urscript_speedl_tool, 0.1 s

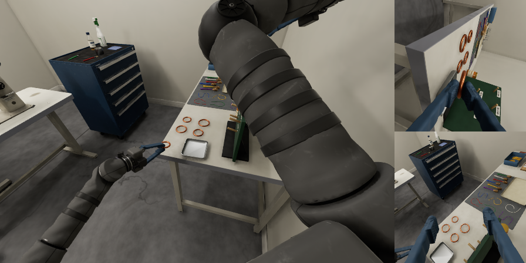R 219 97 614, -50 53 69, 83 6 55, 82. L -173 562 511, 60 28 75, 11 -96 26, 7. Camera 634, 0 67 74, 100 0 0

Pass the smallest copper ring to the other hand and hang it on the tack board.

speedl(in_tool([-0.069, -0.049, 0.110, 0.60, -0.39, -0.12]), a=5) # right
rq_move(87) # right
speedl(in_tool([-0.129, 0.165, 0.066, -0.20, -0.49, -0.44]), a=5) # left
rq_move(255) # left
